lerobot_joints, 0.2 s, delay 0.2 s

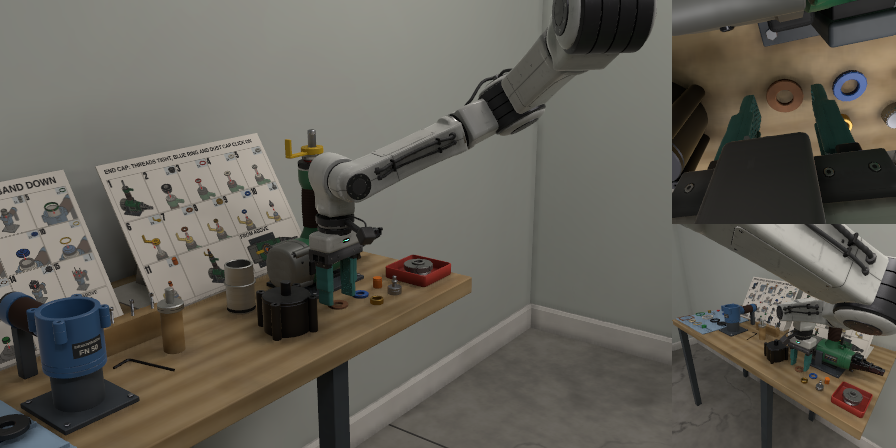R joints 34 66 -115 103 59 -73 67, 774 133 25, 0 0 -100, 23 -97 0, 52. Torso joints 488. Camera -342 912 555, 79 -55 -28, -58 -81 -3
{"j1.pos": 33.5, "j2.pos": 65.9, "j3.pos": -115.5, "j4.pos": 103.4, "j5.pos": 59.4, "j6.pos": -73.2, "j7.pos": 66.9, "grip.pos": 55, "t1.pos": 487.8}

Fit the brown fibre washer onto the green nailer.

{"j1.pos": 33.4, "j2.pos": 64.7, "j3.pos": -116.2, "j4.pos": 101.8, "j5.pos": 58.4, "j6.pos": -72.3, "j7.pos": 66.4, "grip.pos": 55, "t1.pos": 487.8}
